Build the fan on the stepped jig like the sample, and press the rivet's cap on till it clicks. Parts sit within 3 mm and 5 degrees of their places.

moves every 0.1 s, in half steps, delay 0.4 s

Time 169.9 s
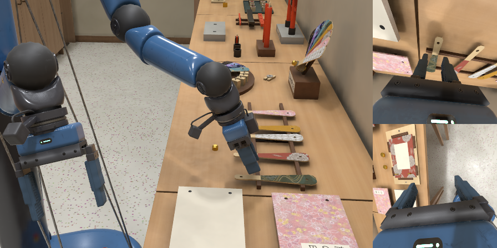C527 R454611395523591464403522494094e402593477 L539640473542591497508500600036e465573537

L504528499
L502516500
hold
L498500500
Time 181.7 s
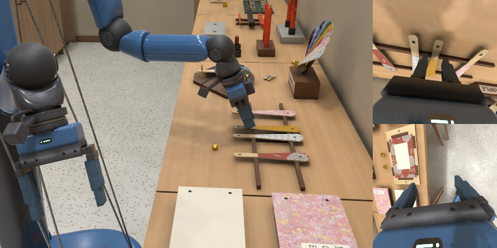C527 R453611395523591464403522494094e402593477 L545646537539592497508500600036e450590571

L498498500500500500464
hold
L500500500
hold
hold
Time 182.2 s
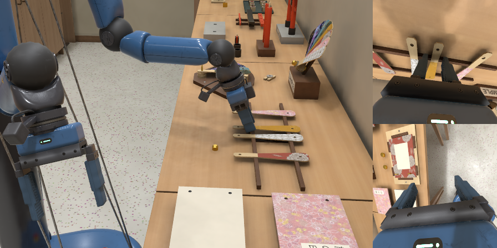C527 R453611395523591464403522494094e402593477 L546648537539592497508500600036e450590571

hold
hold
hold
L500488500
L500468500
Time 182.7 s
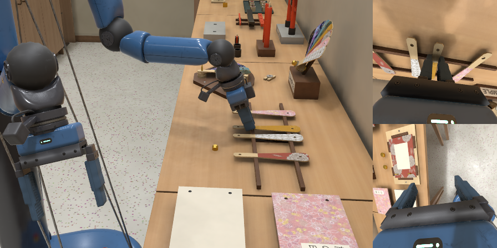C527 R453611395523591464403522494094e402593477 L546648537539592497508500600017e450590571

L497444508
L495420521500502500500
L489426548500504500500
L481456579500506500500
L476482598500506500500
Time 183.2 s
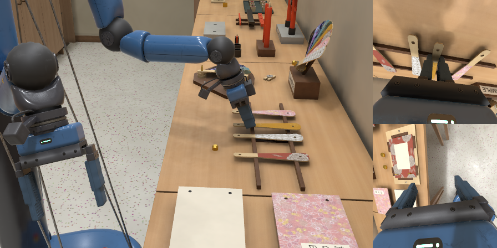C527 R454611395523591464403522494094e402593477 L546644537539592497508500600017e450590571

L475496605500506500500
L475500607502506502500
L475502607502506502500
L475502605500506500500
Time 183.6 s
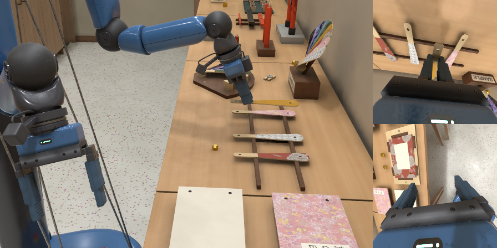C527 R454611395523591465403522494094e402593477 L544631545539592496510500600017e446591575

L475502605500506500500
L477502604502508500500
L477502604502508500500
L475500607502506500500
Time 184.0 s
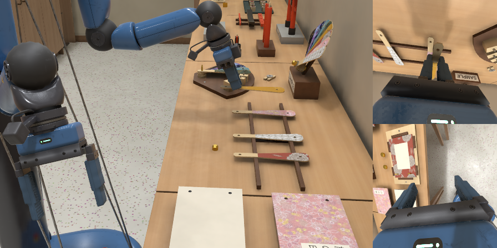C527 R453611396523591464403522494094e402593477 L538630571538592494516500599017e437592580

L475500607500506500500
L477502604500506502500
L477502604502506502500
L476500602502506500500
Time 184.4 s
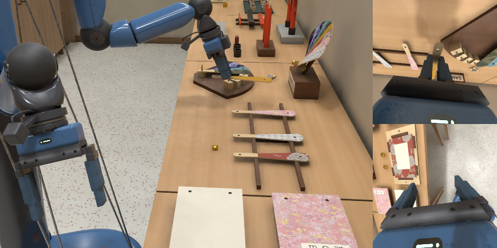C527 R453611395523591464403522494094e402593477 L533630591538592491521500598017e434592581

L477500594500506500500
L483500575500504502500
L489500550502504502500
L494500527502502500500
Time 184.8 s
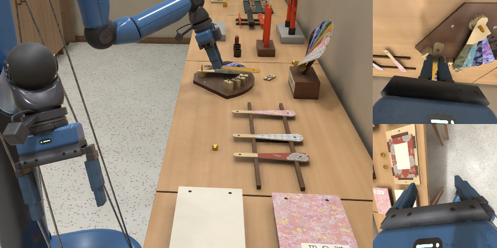C527 R453611395523591464403522494094e402593477 L527630617538592489526501596017e437592585

L497500508
hold
hold
hold
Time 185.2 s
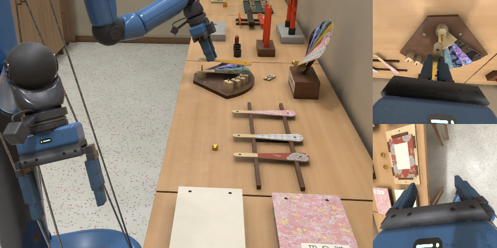C527 R453611396523591464403522494094e402593477 L524630633537592488530501596017e441591591

hold
hold
hold
hold
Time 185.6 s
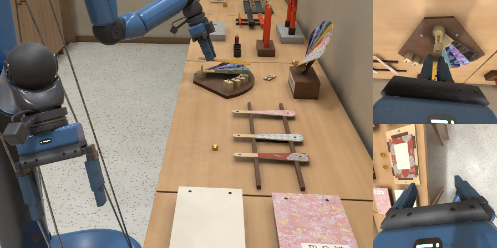C527 R453611395523591464403522494094e402593477 L523631635537592488530500595017e441591591

hold
L500512500
L500524500
L500528500
L498526498
L498522498
L500514500
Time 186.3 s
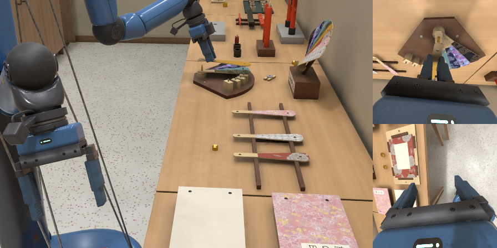C527 R453611395523591464403522494094e402593477 L523632635537592488530500595017e441591591

L500506500
L500502500
hold
hold
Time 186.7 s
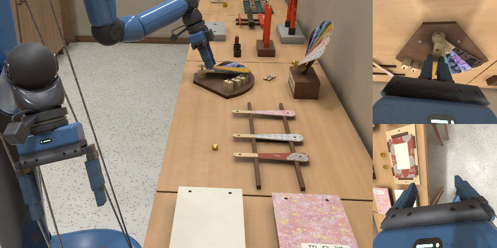C527 R454611395523591464403522494094e402593477 L523638635537592488530500595017e440591590

L500504500
L500510500
L500512500
L500510500
hold
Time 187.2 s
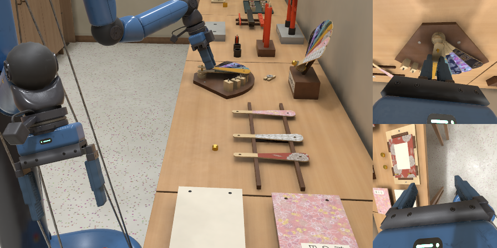C527 R454611395523591464403522494094e402593477 L523638635537592488530500595017e440591590

L498502500
hold
hold
L500498500500500500519
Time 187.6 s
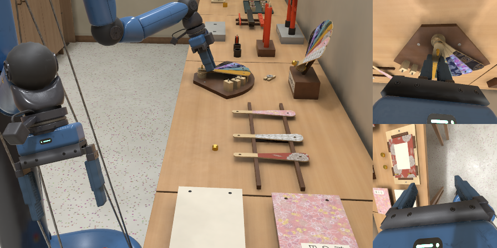C527 R453611395523591464403522494094e402593477 L523640635537592488530500595017e440591590

hold
hold
L500500500
hold
hold
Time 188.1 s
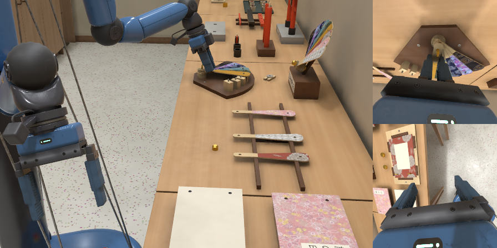C527 R453611395523591464403522494094e402593477 L523641635537592488530500595017e440591590

hold
L500488500
L500468500
L503456481
L507454449500498500500
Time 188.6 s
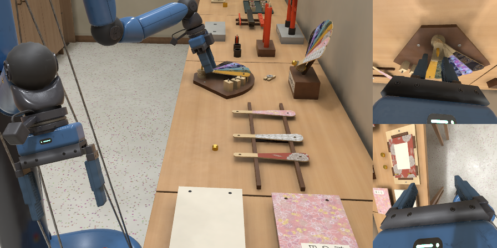C527 R453611395523591464403522494094e402593477 L523641635537592488530500595036e440591590

L511468420500496500500
L514488403500494500500
L514500397
L514504397498496498500
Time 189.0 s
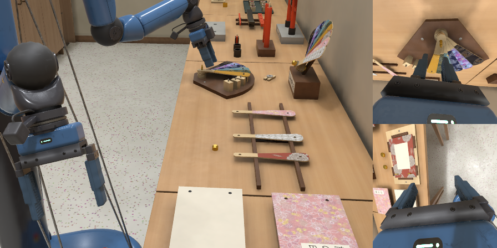C527 R454611396523591464403522494094e402593477 L523634632537592488530500595036e440591590

L514506397498494498500
L515504395
L515504395500496498500
L513506395500494500500
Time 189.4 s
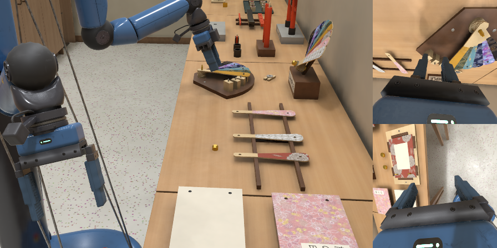C527 R453611395523591464403522494094e402593477 L526631611537592490526500596036e434592583

L513508395498494500500
L516508397498496498500
L516508397498496498500
L516508397498496500500
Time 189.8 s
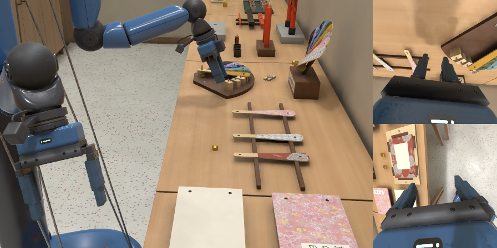C527 R453611395523591464403522494094e402593477 L529632590539592491523500597036e429593580

L514508397500496500500
L516508397500496500500
L515508395498496500500
L515508395498496500500
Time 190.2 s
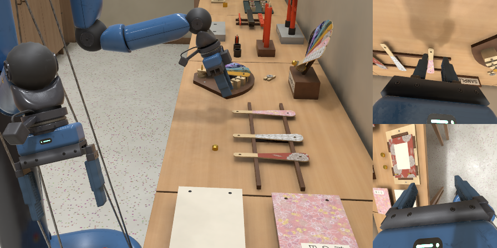C527 R453611395523591464403522494094e402593477 L532635564539592493518500598036e430593580

L513508395498496500500
L514508397500496498500
L514508397500494498500
L514506397498494500500
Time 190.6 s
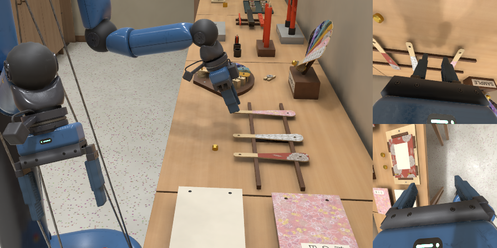C527 R453611395523591464403522494094e402593477 L535636541539592494515500599036e438592577

L514506401498496500500
L511506409500496500500
L508504430
L506502455
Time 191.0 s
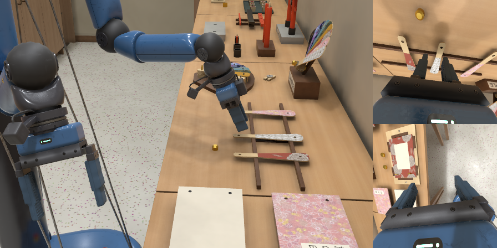C527 R453611395523591464403522494094e402593477 L538639518540591496510500599036e448590568

L503502477498500500500
hold
hold
hold
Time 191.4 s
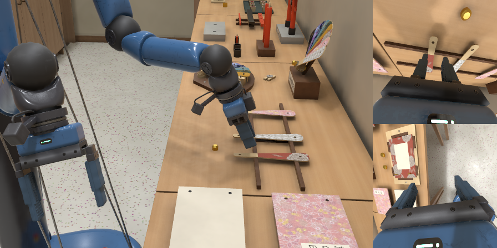C527 R454611395523591464403522494094e402593477 L541640500540592497508499600036e457585556

hold
hold
hold
L504516501
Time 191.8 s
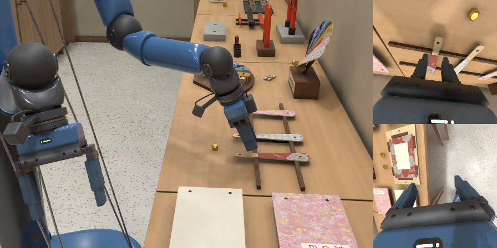C527 R453611395523591464403522494094e402593477 L541640499540592497508500600036e458584554

L510532501
L508534501
L504526499
L502514500
L500504500
hold
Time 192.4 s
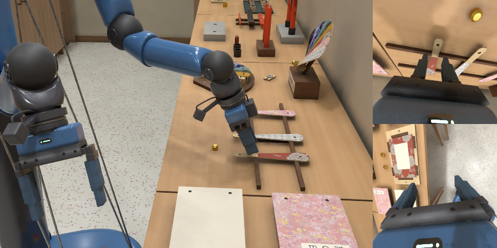C527 R453611395523591464403522494094e402593477 L542644499540592497508500600036e459583554

hold
L500498500500500500464
hold
hold
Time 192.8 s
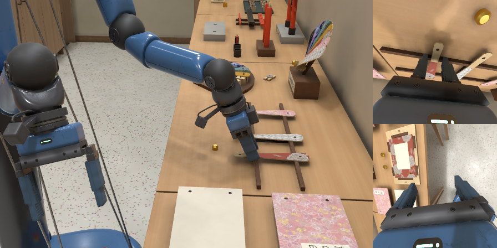C527 R454611395523591464403522494094e402593477 L543648499540592497508500600036e460583553

hold
hold
hold
hold
hold
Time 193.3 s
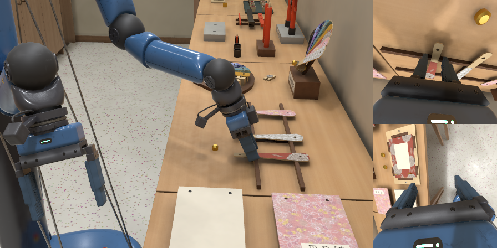C527 R454611395523591464403522494094e402593477 L543647499540592497508500600029e460583553

L500488500
L500470500
L497444508
L495420521500502500500
L493424548500506500500
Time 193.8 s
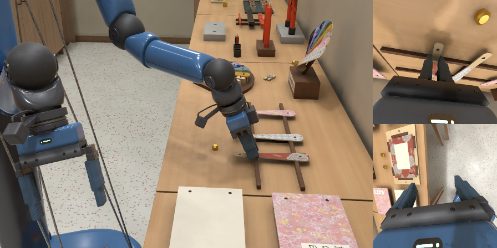C527 R454611395523591464403522494094e402593477 L543647499540592497508500600017e460583553

L487454579500508500500
L484482601502508500500
R500498502 L483496609502510500500
L483500609500510500500
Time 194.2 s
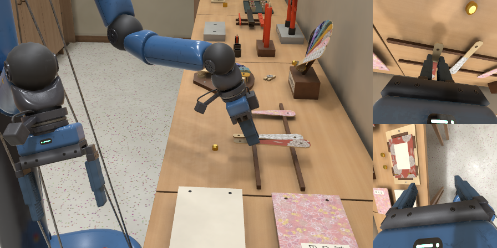C527 R454611395523591464403522494094e402593477 L542636501540591496508500600017e458584555

L483502607500510500500
L485502605502510500500
L485502605502510500500
L483500606500510500500
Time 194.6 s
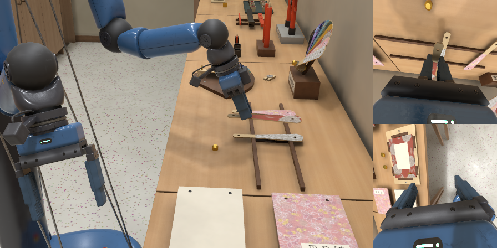C527 R454611395523591464403522494094e402593477 L539629521540591494515500599017e450589567

L483500607500510500500
L483502607502510500500
L483502606502510500500
L485500605502510500500
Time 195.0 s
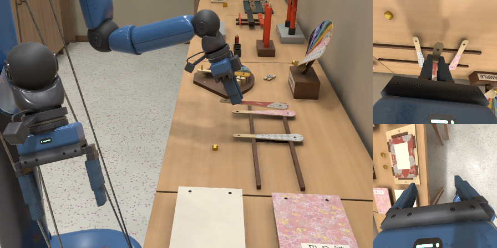C527 R454611395523591464403522494094e402593477 L536630544539591490523500597017e439592577

L485500605500508502500
L483502607500508502500
L483502607502510500500
L483502607502510500500
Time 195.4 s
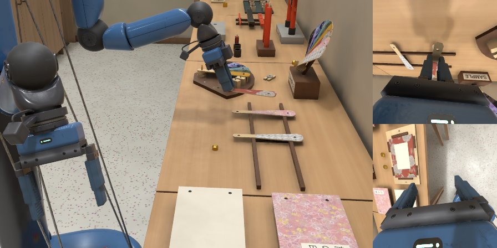C527 R454611396523591464403522494094e402593477 L532630565539591487530500595017e431593580

L485500607502510502500
L485500607502510502500
L483502607500510500500
L484502601500510500500
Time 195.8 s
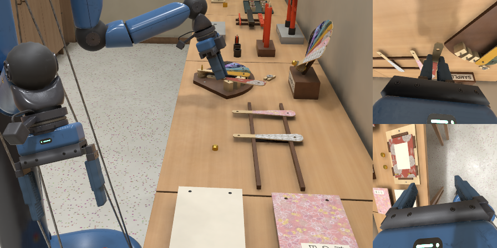C527 R454611395523591464403522494094e402593477 L529630589537591484537501593017e431593581

L487500593502510502500
L489498576502508502500
L491498552
L496500527
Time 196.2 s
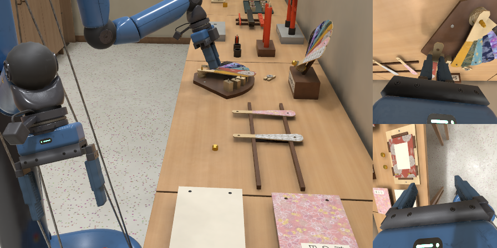C527 R454611395523591465403522494094e402593477 L525630615536591481545501589017e437592585

hold
hold
L500500500
hold
